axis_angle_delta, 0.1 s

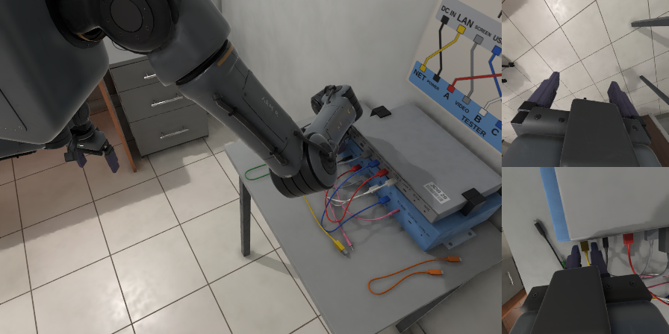R 414 -568 843, 21 -29 -93, -80 -60 0, 22. L 220 120 820, 0 0 -100, 0 -100 0, 94. Base. Camera -342 -443 1604, 63 12 -77, 19 -98 1

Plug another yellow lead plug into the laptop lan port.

right position: -0.1 0.2 3.5; rotation: 0.18 0.98 0.00 0.1
left position: 0.0 0.0 0.0
